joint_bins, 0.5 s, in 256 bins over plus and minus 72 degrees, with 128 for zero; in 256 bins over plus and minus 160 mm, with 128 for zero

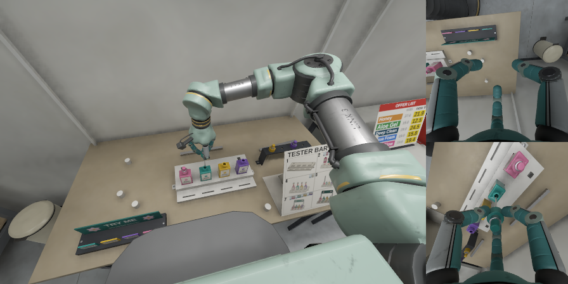R joints 99 20 -106 102 -111 90 -132, 470 -54 1052, 0 0 -100, 100 9 0, 24, tips 0 -22 146, 16 8 146, -19 10 146. L joints 123 83 -96 114 -135 148 88, 335 461 1223, -1 0 -100, -42 91 0, 58, tips 0 37 147, 32 -18 146, -33 -18 147. Torso joints 483. Base. Head -12 48. Camera 104 -14 1518, 66 -14 -74, -21 -98 0

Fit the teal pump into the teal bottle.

126 128 127 129 126 126 130 16 128 128 128 128 128 128 128 128 128 128 128 128 128 128 128 128 104 128 128 128 128 128 128 128 128 128 128 128 128 128 128 128
